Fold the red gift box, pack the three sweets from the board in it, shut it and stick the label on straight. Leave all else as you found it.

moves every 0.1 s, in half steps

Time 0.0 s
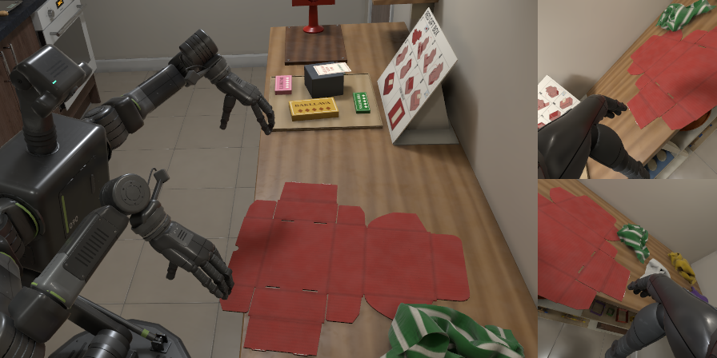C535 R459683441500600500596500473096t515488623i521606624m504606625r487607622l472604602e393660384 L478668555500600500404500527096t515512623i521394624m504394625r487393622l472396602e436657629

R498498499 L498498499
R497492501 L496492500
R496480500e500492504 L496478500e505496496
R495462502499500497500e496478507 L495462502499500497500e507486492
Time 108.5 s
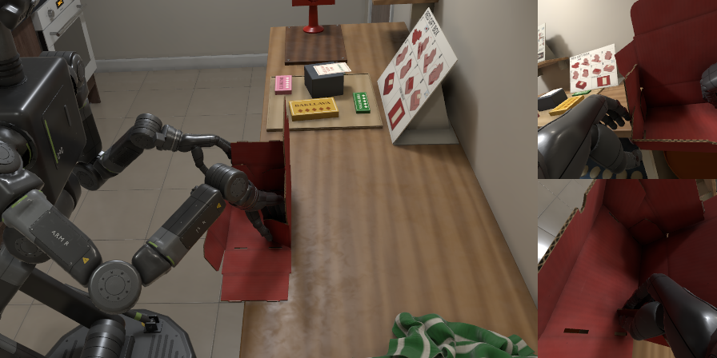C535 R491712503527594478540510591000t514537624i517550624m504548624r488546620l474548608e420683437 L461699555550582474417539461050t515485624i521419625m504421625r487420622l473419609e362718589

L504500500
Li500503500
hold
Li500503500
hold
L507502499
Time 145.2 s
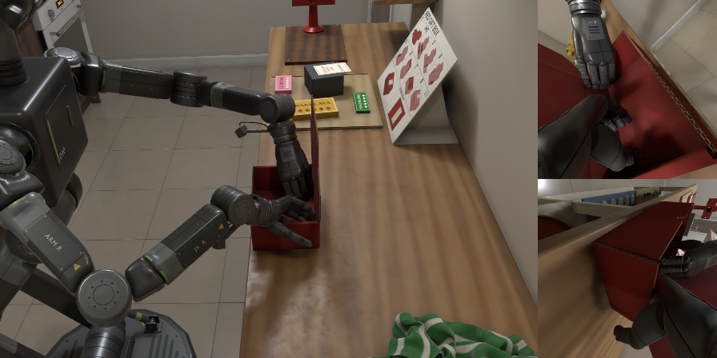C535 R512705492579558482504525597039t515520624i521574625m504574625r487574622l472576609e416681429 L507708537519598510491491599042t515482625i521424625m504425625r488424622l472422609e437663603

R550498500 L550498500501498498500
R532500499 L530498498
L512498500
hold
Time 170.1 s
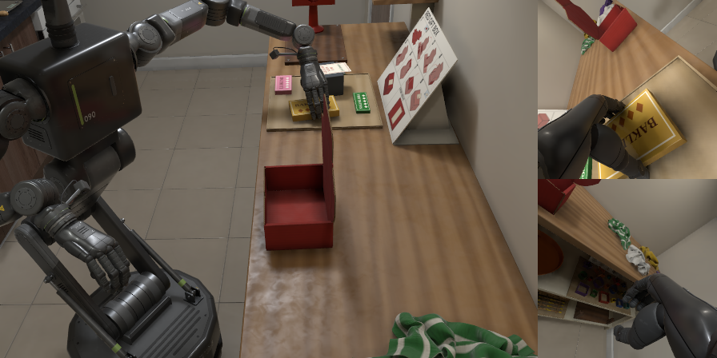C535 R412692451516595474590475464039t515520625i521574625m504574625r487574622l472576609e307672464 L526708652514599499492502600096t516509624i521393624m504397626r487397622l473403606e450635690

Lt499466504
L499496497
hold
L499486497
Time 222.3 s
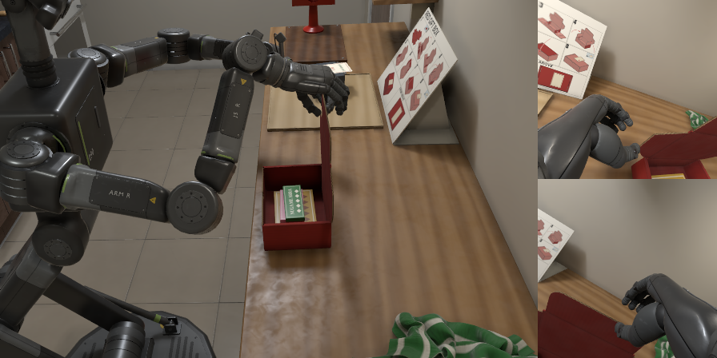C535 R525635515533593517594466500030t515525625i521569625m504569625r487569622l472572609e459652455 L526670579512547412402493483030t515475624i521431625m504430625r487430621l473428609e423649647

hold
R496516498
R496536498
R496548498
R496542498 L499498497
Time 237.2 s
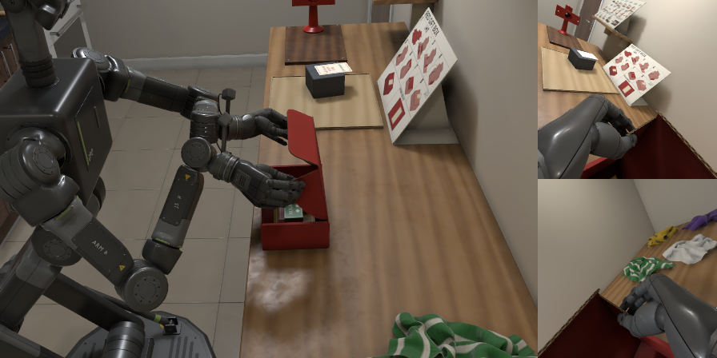C535 R507672496589538525529496404000t516540624i521554625m504552625r488552621l473550610e422706460 L507672550589539474471503404000t516460624i521446626m504447625r488447621l473449610e441680609

R472526505493496505500t499515494i499491496 L472526494509502505500e474540488
R475528505490494506500 L476526494511506506500e473538492
R477532504487492507500 L476530494512508507500t499485494i498509496m500502498e471538495
R479534505485490508500i499489496m501496498r500499500 L479530493515510506500e469536499
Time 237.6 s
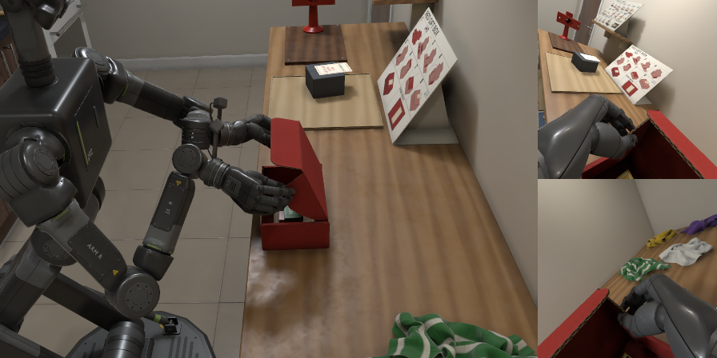C535 R501676496588542525531491405000t517540624i521555625m504552625r488552621l473550610e418708457 L501676550587542475469508405000t516461624i522446626m504448625r488447621l473449610e436688608

R482534504484490509500t498514495i499490497 L482532495517510507500e468532501
R485536506484490509500 L485534494517510507500t499486495i499512496e468530501
R488536505485490508500e475510484 L487536495517510507500e472522505
R490538506485490506500e471512486 L488536493515510506500
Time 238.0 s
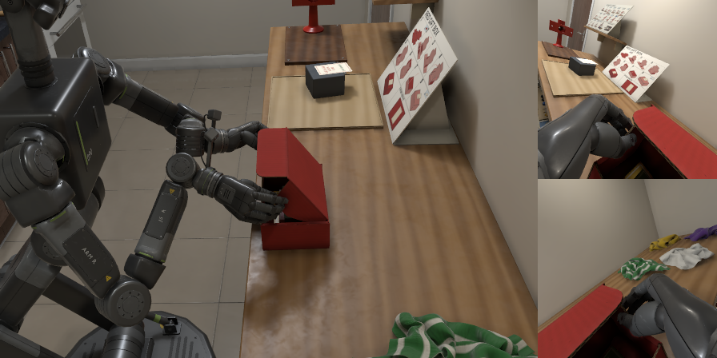C535 R497683496584548525536483408000t517541624i521556626m505552625r488551621l473550610e413709453 L497682550585547475464517408000t516459624i520444626m504448624r488447621l473449610e430693609

R494528506488492505500 L494526494511508506500
L498516495
R504508505t497513495i499488495m500498499 Lt498487495i500513495m500500501
hold
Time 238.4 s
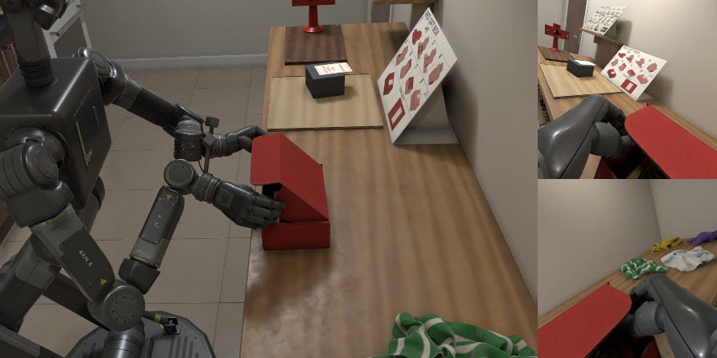C535 R496685496583549524539479410000t517540624i521556626m505551625r488551621l473550610e411710452 L496685550584549475461520410000t516460624i521444626m504448625r488447621l473449610e428694610

hold
R503506504t498508497i500493497m500499499 Lt498488495m501503498
Rt500501500i500499500m500499500
R500506504t500499500i500501500m500501500r500501500l500501500
R494504503t500498500i500501500m500502500r500502500l500502500
R473504499501496503500t499498500i500501500m500502500r500503500l500503500 Lt497487495m500501500
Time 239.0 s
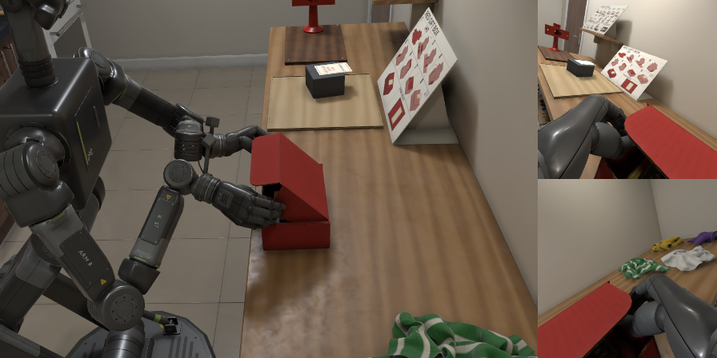C535 R495686497583550525539479411002t518539625i521560626m505553625r488552621l473551610e410710451 L496686550583549475461520410000t516460624i521444626m505449624r488447621l473449610e428694610

R455504487504494502500t500497500i500501500m500503500r500503500l500504500
R465500463509484505500t499493500i500505499m500509500r500509500l500510500
R490494440512474507500t499488500i500511499m500514500r500512500l499514500e468478400
R509488425515468506500t498484500i500515499m500517500r500516501l499517500e471460377 Li499515494
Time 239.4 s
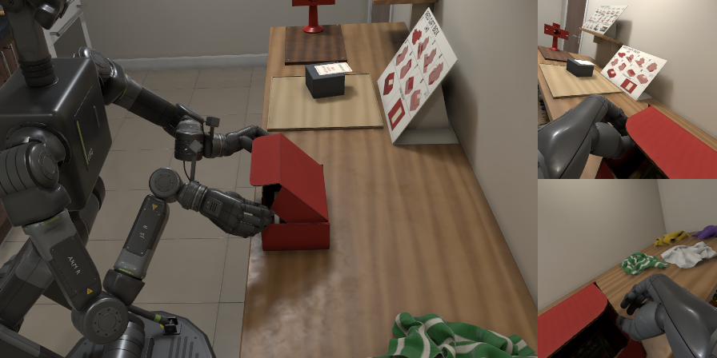C535 R489686493580551533547484413011t517534625i521562626m504558625r488558621l473558610e403710441 L496686550583549475461520410000t516460624i521444626m505449624r488447621l473449610e428694610

R512482427514466508500t499482500i500516500m500518500r500517501l498520500e475446375
R509460455499462515500t499481500i500516500m500517500r500520501l500520500e514432394 Li499514495
R507434483480458521500t500482500i500515500m500517500l500516500e564418421 Li499512495
R508420502466454525500i500509500r500513500l502509499e591410442
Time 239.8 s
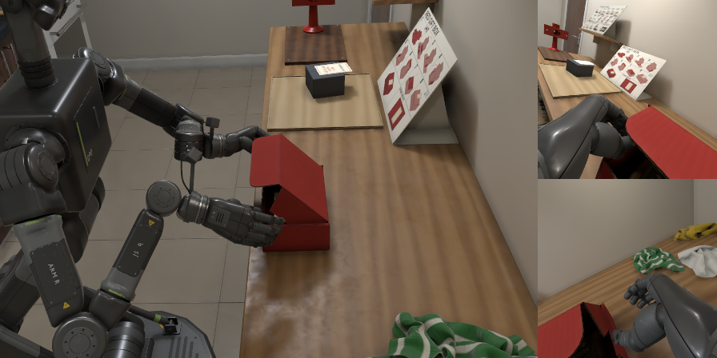C535 R491681482564555553568491427053t515513625i521583626m504580625r488580622l471583610e406697419 L496685550583549475461520410000t516461624i521445626m505449624r488447621l473449610e428694610

R508422507465452527500e593406459
R507422508465452527500l501503499 Li499513495
R509424512466452525500
R513432534466454525500
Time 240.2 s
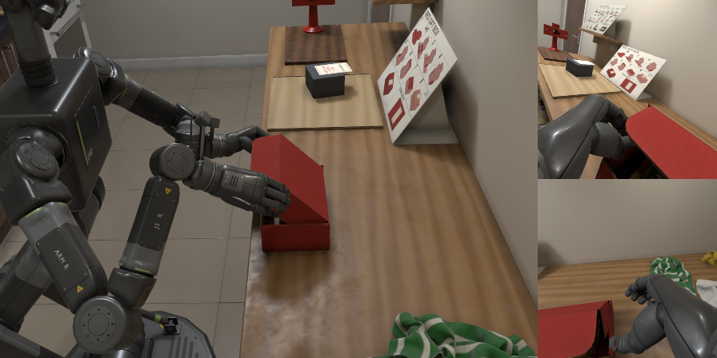C535 R491664483531579552591491459070t515504625i521589626m504589625r488589622l473589609e425678414 L496686550583550475461520410000t516460624i522445626m505449624r488447621l473449610e428694610

R518444562466458525500
R523462592468466521500
R526478612470472518500e599422586
R528492620471478516500e584412584
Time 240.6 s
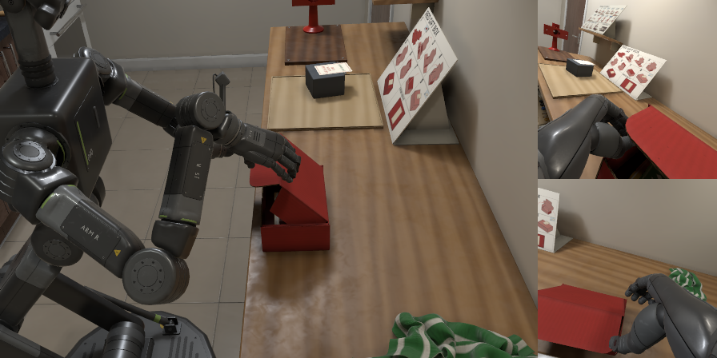C535 R494657496508592539598499483070t515504625i521589626m504589625r488589622l473591608e446663428 L496686550583550475461520410000t516461624i522445626m505449624r488447621l473449610e428694610

R529492618472480514500e570410588
R528496620474482513500e558430607
R525504618479484514500e544450615
R517526612486488508500e528470599
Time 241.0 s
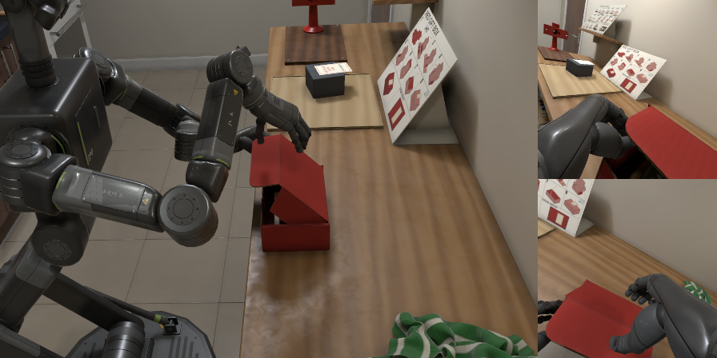C535 R500656519493598521600508496070t515504625i521589626m504589625r488589622l473591608e458648449 L496686550583550475461520410000t516461624i522445626m505449624r488447621l473449610e428694610

R509542601494494503500e516470568
R501542562e507480529
R497532523e502490501 Li498514495m499500500
R493524501
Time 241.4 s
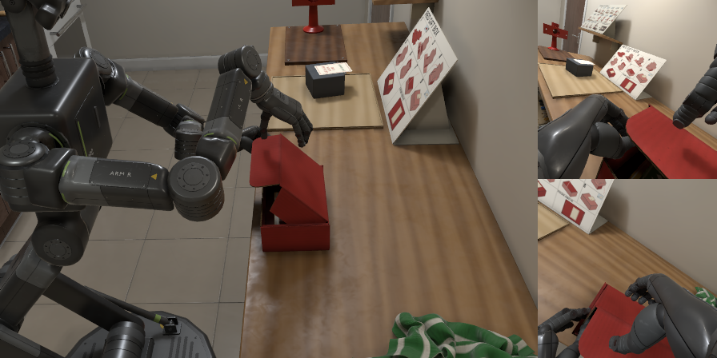C535 R501664536489598515599511500070t515504625i521589626m504589625r488589622l473591608e461643457 L496686550583550475461520410000t516461624i521445626m504449624r488447621l473449610e429694610

R492520498
R494514499
hold
R499500497500500500500
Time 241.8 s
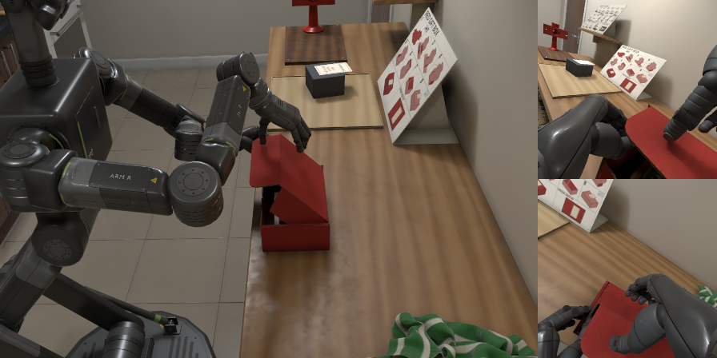C535 R500667536490598516599511500070t515504625i521589626m504589625r488589622l473591608e460645456 L496686550583550475461520410000t516461624i520446626m504449624r488447621l473449610e429694610

R499498497
Lt496486494i500514494
hold
Lt497489496i500511496
Lt499496499i500503499
L496502498t501500500i499499500m500499500r500499500l500499500
L495502497t500501500i499498500m500498500r500498500l500498500
L490502497t500502500i499498500m500497500r500497500l500497500e487512495
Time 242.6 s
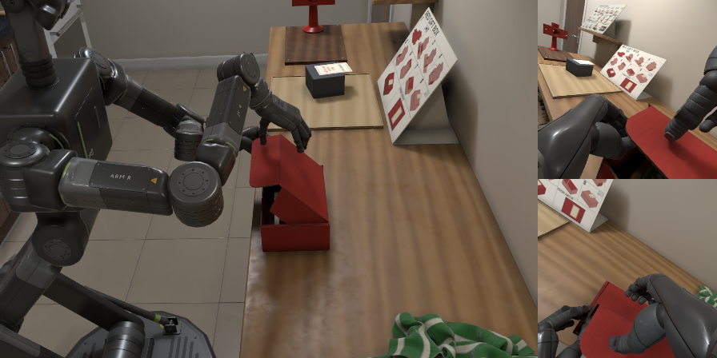C535 R500667536489598516599511500070t515504625i521589626m504589625r488589622l473591608e460645456 L496686550583550475460520410002t517462624i520443626m504448624r488447621l473449609e428694610

L469502499500504500500t499502500i500498500m500497500r500497500l500497500e464530494
L450500505497508501500t499505500i500494499m500493500r500494500l500494500e444538503
L460496531494518503500t499510500i501488499m500488501r500490500l501488500e439516549
L487490557488526505500t499515500i501485499m500483501r500488500l500484500e444478599
